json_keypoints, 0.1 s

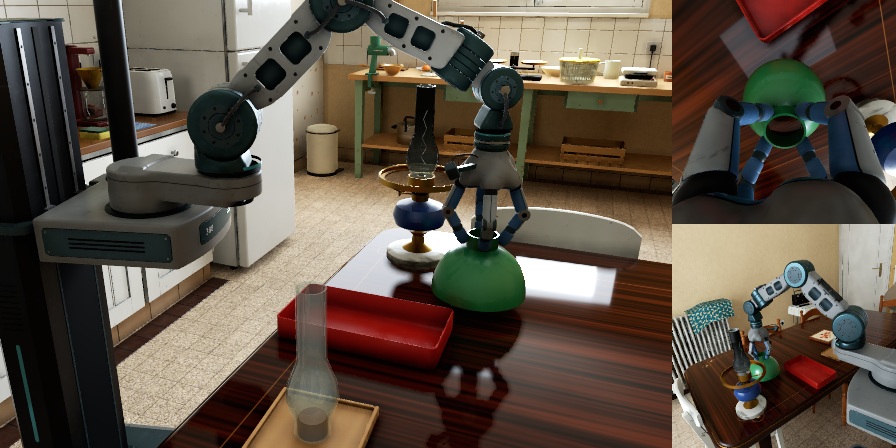R 662 37 136, 0 0 -100, 0 100 0, 49, tips 0 -32 156, 33 0 157, 0 36 157, -35 0 157. Base. Camera 532 -989 526, -12 93 -35, 99 13 0
{"arm": {"points": [662.6, 37.7, 256.1, 662.3, 3.0, 136.2, 662.0, 71.7, 136.0], "thumb": [0.0, -31.7, 156.2], "index": [33.4, 0.0, 157.2], "middle": [0.0, 36.0, 157.2], "ring": [-35.0, 0.0, 157.3]}, "base": [0.0, 0.0, 0.000]}

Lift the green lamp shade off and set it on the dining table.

{"arm": {"points": [662.0, 37.7, 239.9, 662.4, 10.4, 120.0, 662.2, 64.4, 119.9], "thumb": [0.0, -19.2, 150.9], "index": [9.4, 3.0, 147.2], "middle": [-1.0, 11.0, 148.1], "ring": [-10.0, 3.0, 147.3]}, "base": [0.3, 0.0, 0.000]}
